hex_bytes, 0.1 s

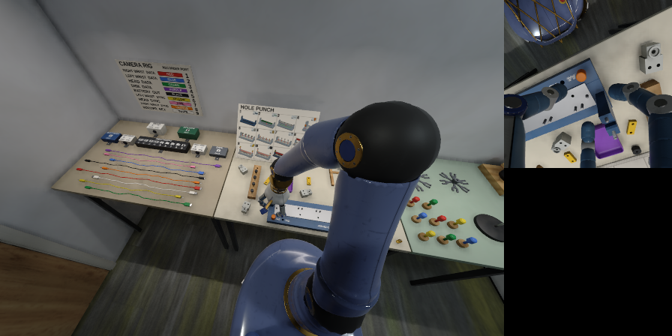R 89 667 328, -1 100 2, -41 -2 91, 55, tips 0 -36 147, 31 18 146, -31 18 147. Base. Camera 790, 0 79 62, 100 0 0

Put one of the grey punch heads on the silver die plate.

83E9417E9801804A0398F800800800800800800800800800800800800
